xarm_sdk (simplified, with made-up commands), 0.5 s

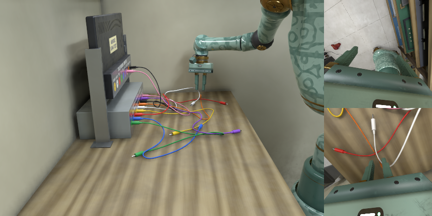R -93 -658 840, 16 5 -99, 30 -95 1, 23. L 461 242 885, 0 0 -100, 0 -100 0, 110. Base. Camera 1176 181 1230, -72 -62 -31, -64 77 -5
right.set_servo_cartesian([-93.0, -658.4, 839.9, 179.7, -9.8, 17.8])
right.set_gripper_position(175)
left.set_servo_cartesian([460.8, 241.9, 885.4, -180.0, 0.0, 0.0])
left.set_gripper_position(850)
base.move(0.0, 0.0, 0.0)

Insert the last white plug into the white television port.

right.set_servo_cartesian([-0.4, -645.1, 853.3, 180.0, -20.5, 10.1])
left.set_servo_cartesian([461.0, 241.9, 885.3, -180.0, 0.0, 0.0])
base.move(0.1, -0.1, 0.0)
